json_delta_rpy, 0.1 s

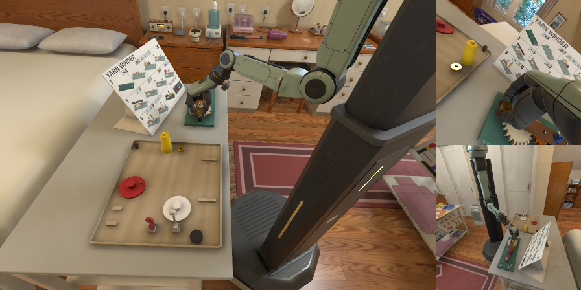R 434 231 77, -1 -1 -100, 53 85 -1, 18, tips 16 36 148, 31 73 149, 8 73 149, -13 49 72. Base. Camera -283 526 630, 62 -35 -70, -45 -89 5

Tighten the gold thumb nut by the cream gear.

{"arm": {"rotation": {"roll": 0.0, "pitch": 0.0, "yaw": -5.2}, "grip": 0.03, "ring": {"ring_x": 0.0, "ring_y": 0.6, "ring_z": -1.4}}}
